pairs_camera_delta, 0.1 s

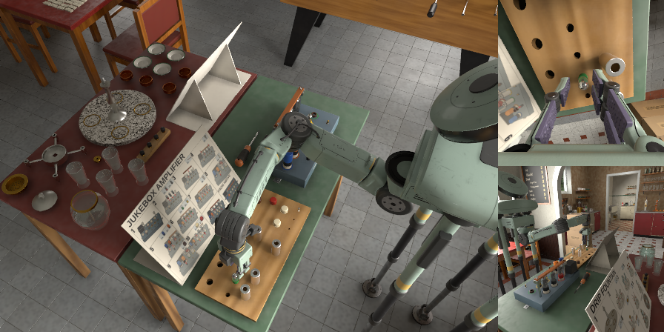R -36 296 1171, 2 60 80, 74 52 -41, 34. Base. Camera 1189, -2 -61 -79

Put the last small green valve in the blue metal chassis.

position x=-8 y=+12 z=-6 rotation rx=-0.4 ry=-0.1 rz=+0.6 | base forward=+0 left=+0 turn_left=+0.0
